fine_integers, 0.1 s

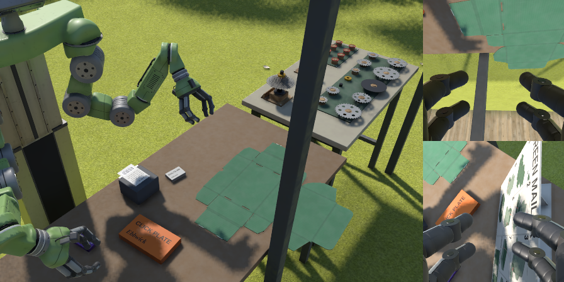R 613 -234 1109, 20 61 -77, 71 -63 -32, 41, tips 18 -28 147, 18 29 146, -18 28 147, -18 -29 147. L 448 393 1135, 67 -7 -74, 9 100 -2, 53, tips 18 34 147, 18 -34 146, -18 -34 146, -18 34 146. Base. Camera 1249 -521 2002, -49 60 -63, 77 64 1
61344,-23369,110909,-23742,-9126,-5757,4130,1835,-2848,14652,1842,2882,14643,-1842,2817,14663,-1842,-2874,14679,44794,39334,113468,1050,24050,-618,5278,1842,3443,14691,1842,-3435,14649,-1842,-3436,14650,-1842,3444,14650,0,0,0

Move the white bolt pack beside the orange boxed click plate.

57492,-19412,107143,-23530,-11155,-6225,4419,1835,-3015,14651,1842,2946,14638,-1842,3017,14663,-1842,-2937,14673,44731,39495,113448,1048,24045,-638,5309,1842,3445,14695,1842,-3458,14699,-1842,-3458,14699,-1842,3450,14698,-4,6,-3
